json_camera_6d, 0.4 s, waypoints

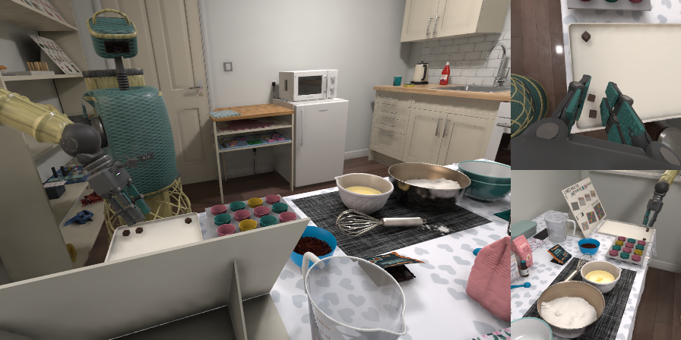R -325 119 719, 46 83 31, -5 37 -93, 28. Base. Camera 424, -5 -93 -37
{"arm": {"position": [-0.325, 0.119, 0.719], "rotation": [0.884, -0.414, -0.216, -0.052, 0.372, -0.927], "gripper": 0.028}, "base": [0.000, 0.000, 0.000]}

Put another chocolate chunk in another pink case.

{"arm": {"position": [-0.320, 0.147, 0.731], "rotation": [0.887, -0.410, -0.215, -0.052, 0.372, -0.927], "gripper": 0.028}, "base": [0.000, 0.000, 0.000]}
